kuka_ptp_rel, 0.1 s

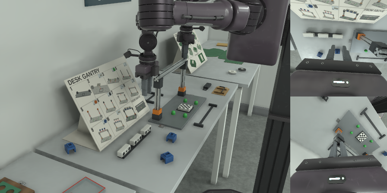R joints 117 55 -121 120 -75 9 -75, 412 -238 1019, 0 -1 -100, -73 68 0, 9. L joints 97 56 -107 119 -78 -2 151, 403 222 973, 0 0 -100, -3 -100 0, 24. Torso joints 797. Base. Camera -75 1174 1399, 42 -82 -39, -89 -46 2

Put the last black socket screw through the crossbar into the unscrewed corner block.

R: PTP_REL {A1 -0.40, A2 0.14, A3 0.14, A4 -0.02, A5 0.04, A6 -0.21, A7 11.72}
R: GRIP(0.0)
L: PTP_REL {A1 4.05, A2 -3.69, A3 -1.88, A4 0.50, A5 1.16, A6 2.97, A7 0.18}
SET_torso({t1 1.7})
